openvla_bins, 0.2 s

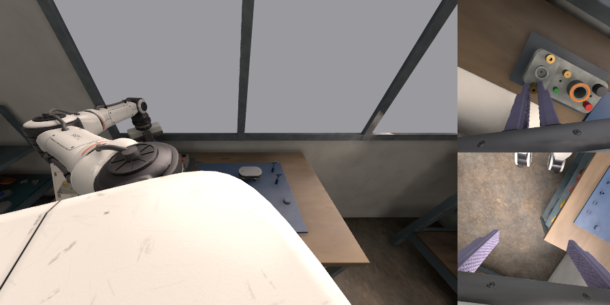R 347 101 137, 0 79 62, -34 -58 74, 128. L -362 22 760, 0 79 62, 81 -36 46, 14. Base. Head 70 38. Camera 586, 0 -79 -61

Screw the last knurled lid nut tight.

128 128 128 128 128 128 255 128 128 128 128 174 164 57 128 128 128 128 128
